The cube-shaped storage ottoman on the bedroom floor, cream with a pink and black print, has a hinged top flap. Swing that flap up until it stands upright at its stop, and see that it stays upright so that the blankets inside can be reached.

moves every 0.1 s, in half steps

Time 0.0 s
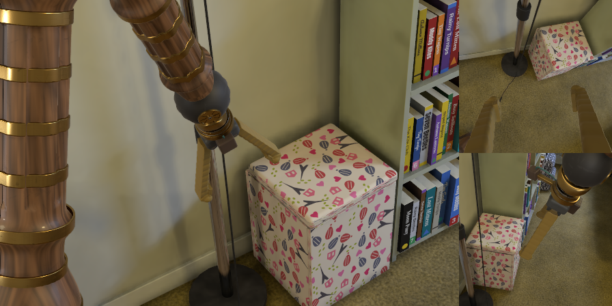C541 R479761528512591539589473536140

R500500500500500500460
R504502502501504502460
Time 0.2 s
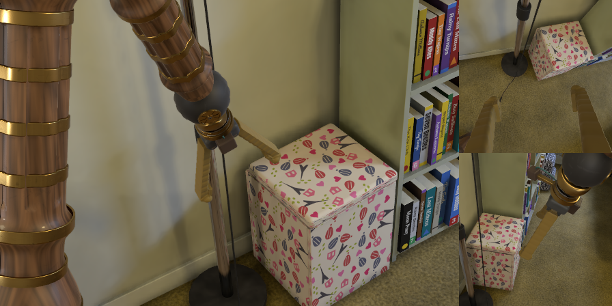C541 R479761528512591539589473536140

R510506508501510504460
R519512514501514509500
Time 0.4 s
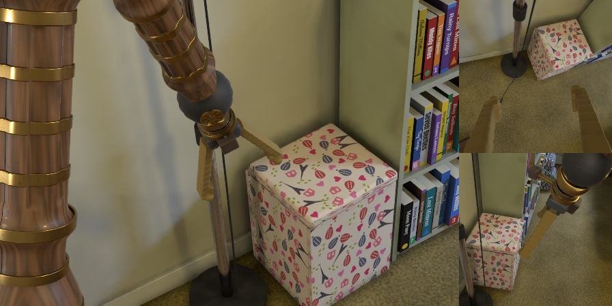C541 R481762529512592538592475532139

R526518518502518511500
R540528529503518512460
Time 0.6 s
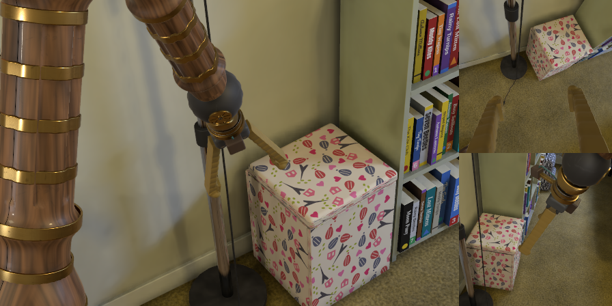C541 R484764531510592538595479525124

R559540543502516513460
R570550548500510512460
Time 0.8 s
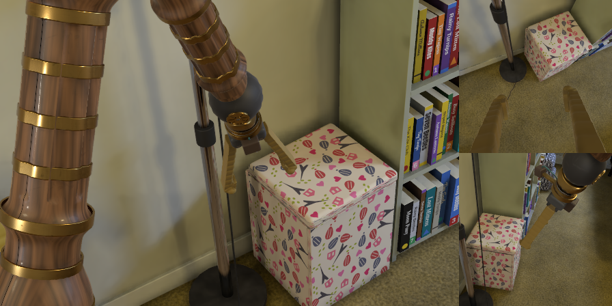C541 R491770536507592538597485520106

R572552551501502509460
R571552554502496506460
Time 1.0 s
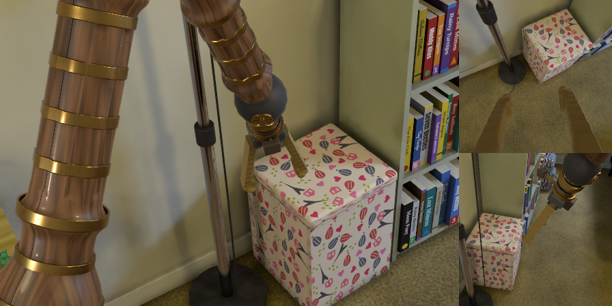C541 R499776542504592538597488520088

R573552553502494506460
R570552552502492506460
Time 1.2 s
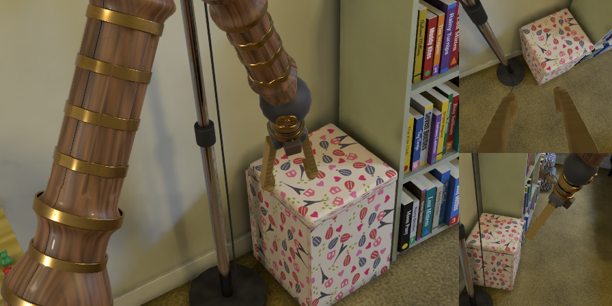C541 R507782547500593538597491523070

R568552553502490503460
R568554553502490503460
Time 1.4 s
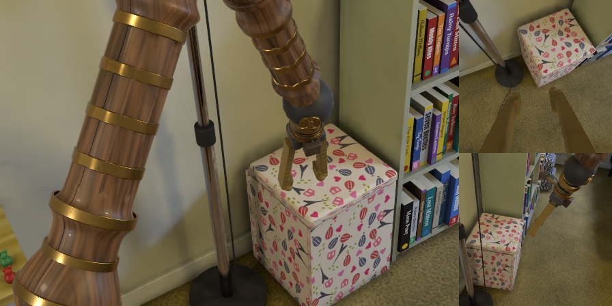C541 R515788553497592538596493527052

R567556552505488504460
R567558552506488506460
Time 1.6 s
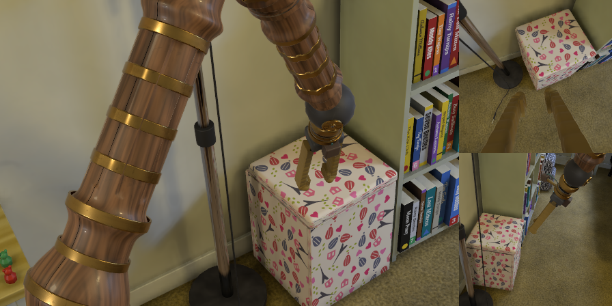C541 R522795558492592539595495531034

R566558553506490506461
R565560551508490504500
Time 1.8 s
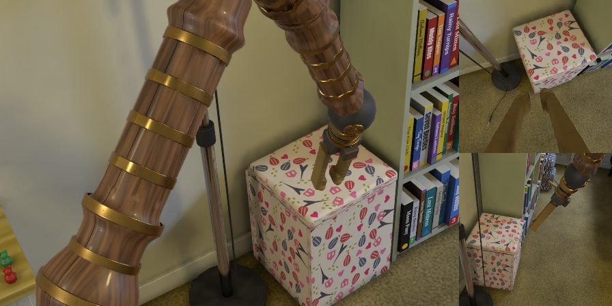C541 R529801564488591540594497535016

R563562552508488504500
R561564553508488504500
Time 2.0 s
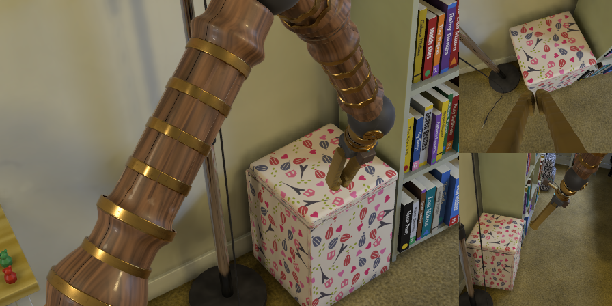C541 R536809570484590541592498540000

R558564553509488506500
R556566552512490507500
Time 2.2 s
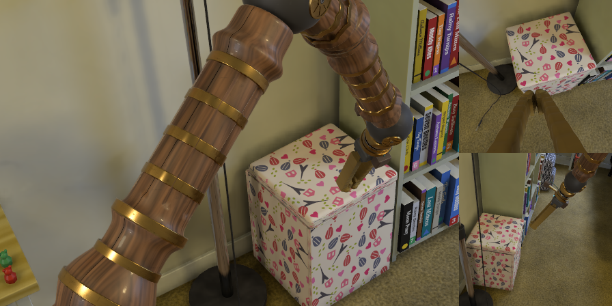C541 R543816576479588542590500544000

R555570550513490506500
R550572551514490507500
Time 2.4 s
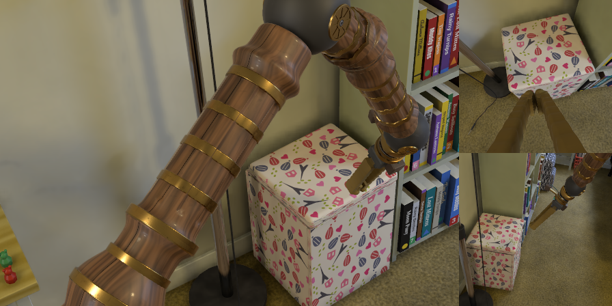C541 R549824581475586545588500548000

R548574552514490507500
R543574548514490507500
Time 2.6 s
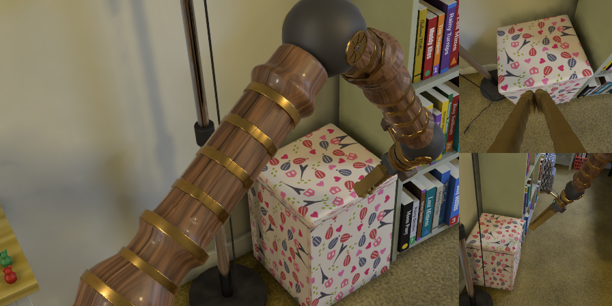C541 R554832587470583547585501552000

R534572545517492508500
R526558536516494506500
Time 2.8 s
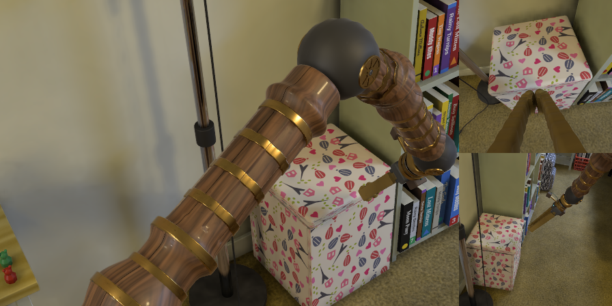C541 R557840591466579550584501555000

R515540523512498504500
R509520513508500502500
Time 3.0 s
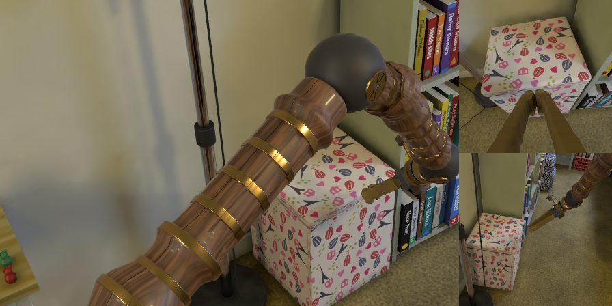C541 R559844593464577553583501556000

hold
hold
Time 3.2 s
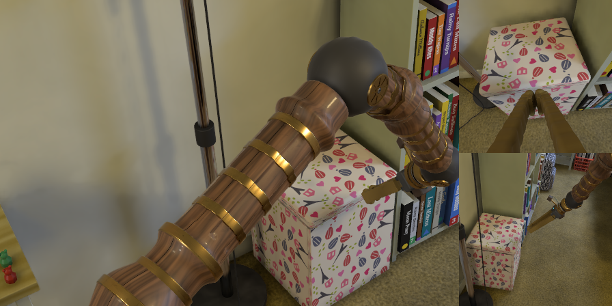C541 R559844594464576554583500556000

R498498501500500500500
hold
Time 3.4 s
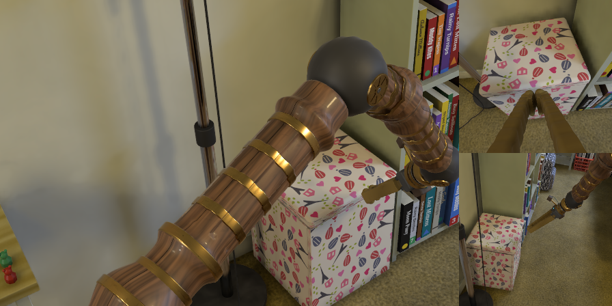C541 R559844594464576553583500556000

hold
R498508501504500502500
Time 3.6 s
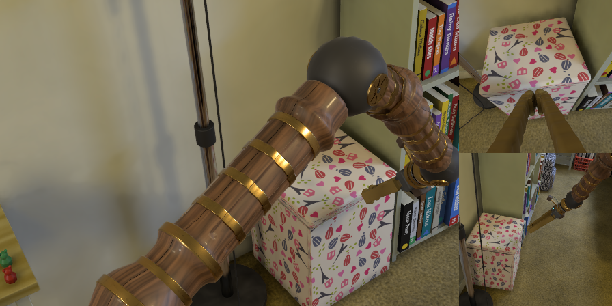C541 R559844594464576554583500556000

R496524505508500504500
R493546507514500510500
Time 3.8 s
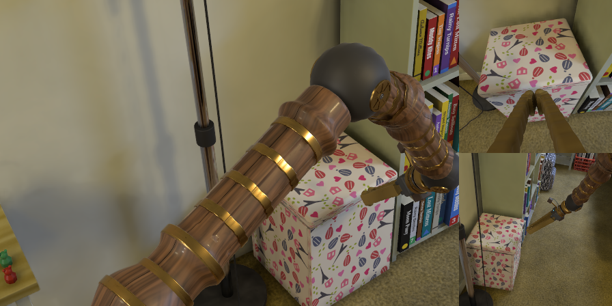C541 R558848595462573556583500556000

R490566514522500515500
R489574517525502517500
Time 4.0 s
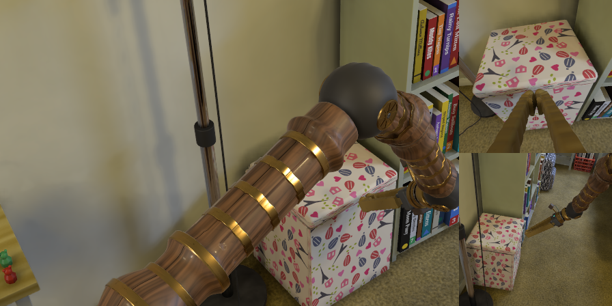C541 R557856596458566562583501556000

R488572518525502517500
R488562515523502513500
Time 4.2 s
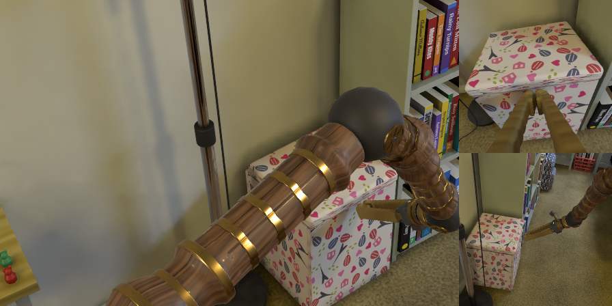C541 R556863598454558567583501556000

R488550515519502511500
R488538518515502509500
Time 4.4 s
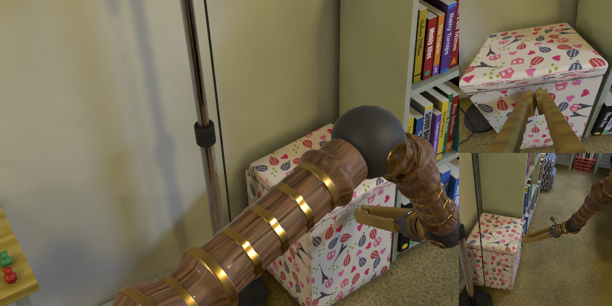C541 R555868600452552571583500556000

R488528518513500508500
R488516518
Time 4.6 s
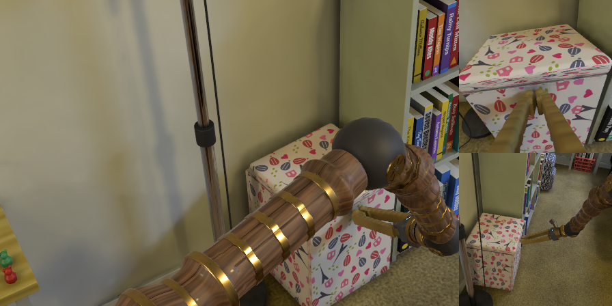C541 R553871602451548572583501556000

R488506518504502502500
R490494514
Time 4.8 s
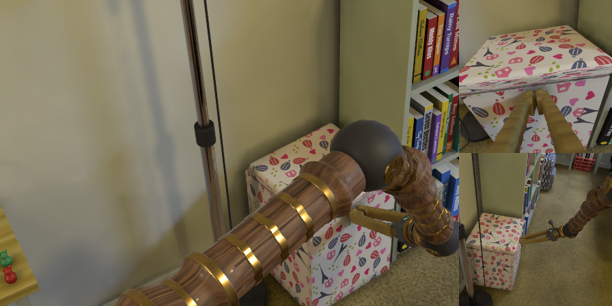C541 R552871603451547573583500556000

R496488505
R496478505
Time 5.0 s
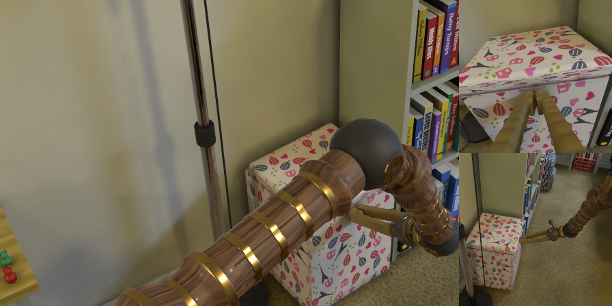C541 R552870603451547573583500555000

R498470501
R500460500
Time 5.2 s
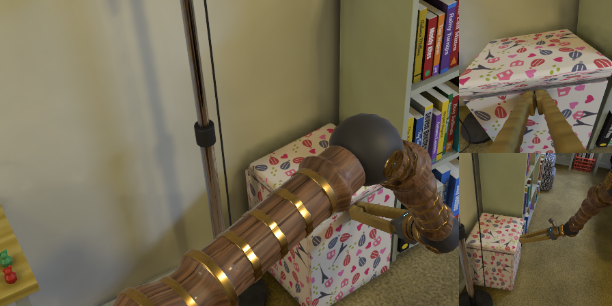C541 R552867603451547573583500555000

R500448500
R501440502
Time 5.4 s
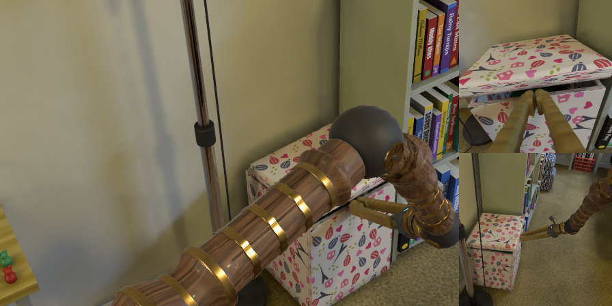C541 R552861603451547574583500555000

R501434502
R499440503
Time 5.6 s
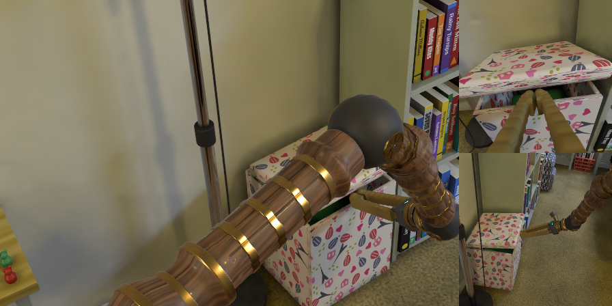C541 R552855603451547574583500555000

R499450503
R496478505
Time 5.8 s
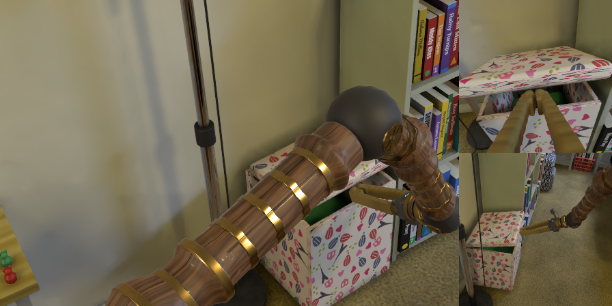C541 R552851604451547573583500555000

R494508509
R487524520
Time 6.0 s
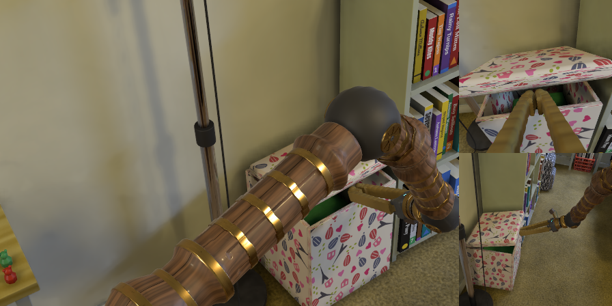C541 R551853605451547573583500555000

R481522529
R483502525
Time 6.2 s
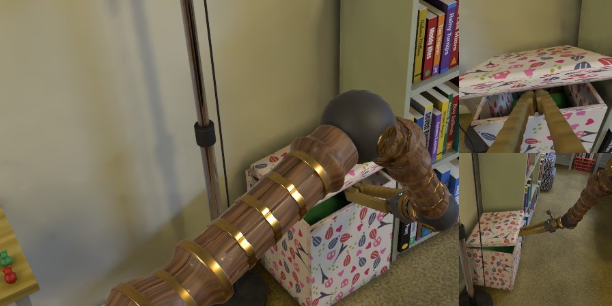C541 R548855609451547573583500556000

R490476514
R494450509499500498500
